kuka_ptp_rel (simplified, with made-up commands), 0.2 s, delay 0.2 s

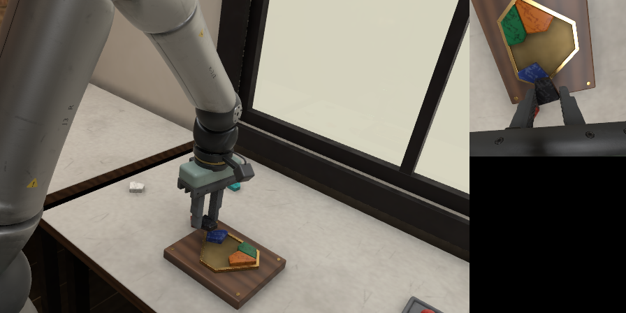R joints 32 16 36 123 -13 44 -70, 438 -3 70, 0 0 -100, -99 14 0, 31. Torso joints 437. Camera -86 -412 544, 73 51 -45, 62 -78 13

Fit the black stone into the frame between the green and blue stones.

PTP_REL {A1 0.76, A2 1.23, A3 -0.50, A4 -0.60, A5 -1.19, A6 -0.70, A7 -2.58}
GRIP(24.8)
